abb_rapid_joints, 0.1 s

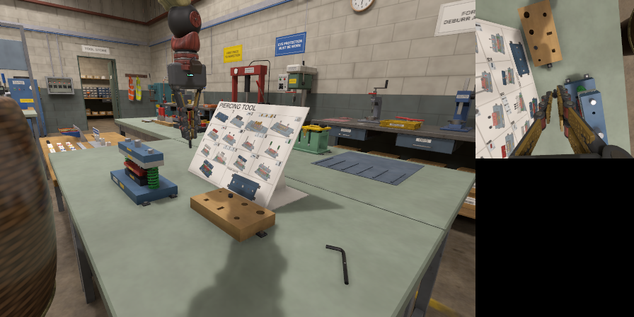R joints 4 13 39 96 -1 31 -66, 541 -41 1070, 1 -1 -100, -89 46 -1, 10. Torso joints 428. Base. Camera 58 -518 1178, 81 53 -26, 55 -83 2
MoveAbsJ [4.4,13.1,39.4,96.0,-1.0,30.7,-66.2], vmax, fine, tool0;
g_MoveTo 9.9;
Set_torso [427.9];
Set_base [0.0,0.0,0.0];

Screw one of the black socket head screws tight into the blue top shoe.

MoveAbsJ [-1.4,11.3,39.1,97.3,-0.5,31.9,-83.6], vmax, fine, tool0;
g_MoveTo 0.0;
Set_base [-0.1,0.0,0.0];
